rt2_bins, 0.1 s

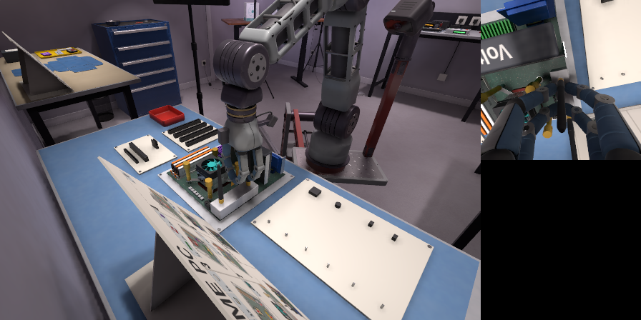R 721 -310 79, 1 0 -100, 78 63 1, 10, tips 18 -13 146, 18 13 146, -18 6 146, -18 -8 146. Base. Camera 1157 -263 439, -81 -9 -59, -11 99 -1

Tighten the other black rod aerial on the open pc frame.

0 129 131 128 129 128 166 228 128 126 128 128 130 129 128 130 128 128 126 129 128 128 128
